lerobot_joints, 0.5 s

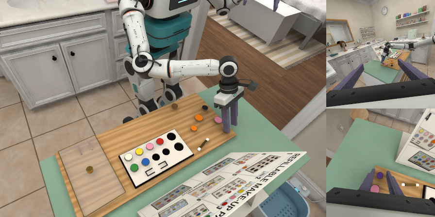R joints 62 28 -52 79 -136 86 37, 655 -205 56, 43 0 -90, 0 -100 0, 42. L joints 5 50 38 125 -62 76 -29, 393 249 338, 49 -85 -19, -87 -49 -2, 128. Torso joints 364. Base. Camera 765 -779 706, -41 50 -76, 68 72 10
{"right_j1.pos": 61.8, "right_j2.pos": 27.6, "right_j3.pos": -52.3, "right_j4.pos": 78.6, "right_j5.pos": -135.8, "right_j6.pos": 85.7, "right_j7.pos": 36.8, "right_grip.pos": 33, "left_j1.pos": 4.6, "left_j2.pos": 50.2, "left_j3.pos": 37.6, "left_j4.pos": 124.9, "left_j5.pos": -62.0, "left_j6.pos": 76.2, "left_j7.pos": -28.8, "left_grip.pos": 100, "t1.pos": 363.9, "forward.pos": 0.0, "left.pos": 0.0, "turn_left.pos": 0.0}

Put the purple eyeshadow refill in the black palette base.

{"right_j1.pos": 59.9, "right_j2.pos": 27.8, "right_j3.pos": -53.0, "right_j4.pos": 77.9, "right_j5.pos": -136.8, "right_j6.pos": 83.1, "right_j7.pos": 36.8, "right_grip.pos": 33, "left_j1.pos": 4.6, "left_j2.pos": 50.2, "left_j3.pos": 37.6, "left_j4.pos": 124.9, "left_j5.pos": -62.0, "left_j6.pos": 76.2, "left_j7.pos": -28.8, "left_grip.pos": 100, "t1.pos": 363.9, "forward.pos": 0.0, "left.pos": 0.0, "turn_left.pos": 0.0}
